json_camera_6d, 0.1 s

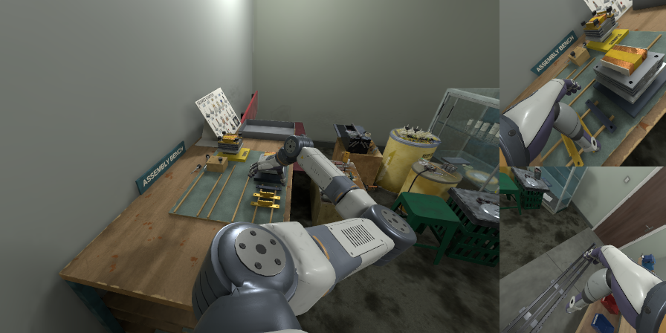R 570 250 130, 0 85 52, 99 -6 10, 96, tips 15 -12 123, 21 106 124, 4 106 125, -13 107 122, -28 104 102. L 75 47 828, 1 77 63, 85 33 -41, 96, tips 15 18 120, 21 -112 121, 4 -112 122, -12 -113 118, -28 -110 98. Base. Head 83 31. Camera 552, 0 -85 -52
{"right": {"position": [0.570, 0.250, 0.130], "rotation": [-0.121, -0.518, 0.847, 0.993, -0.063, 0.104], "gripper": 0.096, "thumb": [0.015, -0.012, 0.123], "index": [0.021, 0.106, 0.124], "middle": [0.004, 0.106, 0.125], "ring": [-0.013, 0.107, 0.122], "little": [-0.028, 0.104, 0.102]}, "left": {"position": [0.075, 0.047, 0.828], "rotation": [0.525, -0.542, 0.656, 0.851, 0.326, -0.412], "gripper": 0.096, "thumb": [0.015, 0.018, 0.120], "index": [0.021, -0.112, 0.121], "middle": [0.004, -0.112, 0.122], "ring": [-0.012, -0.113, 0.118], "little": [-0.028, -0.110, 0.098]}, "base": [0.000, 0.000, 0.000], "head": [1.450, 0.549]}

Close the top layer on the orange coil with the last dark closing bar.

{"right": {"position": [0.570, 0.250, 0.130], "rotation": [-0.121, -0.518, 0.847, 0.993, -0.063, 0.104], "gripper": 0.096, "thumb": [0.015, -0.012, 0.123], "index": [0.021, 0.106, 0.124], "middle": [0.004, 0.106, 0.125], "ring": [-0.013, 0.107, 0.122], "little": [-0.028, 0.104, 0.102]}, "left": {"position": [0.079, 0.056, 0.846], "rotation": [0.376, -0.666, 0.644, 0.927, 0.253, -0.279], "gripper": 0.096, "thumb": [0.015, 0.018, 0.120], "index": [0.021, -0.111, 0.121], "middle": [0.004, -0.112, 0.122], "ring": [-0.012, -0.113, 0.118], "little": [-0.028, -0.110, 0.098]}, "base": [0.000, 0.000, 0.000], "head": [1.449, 0.549]}
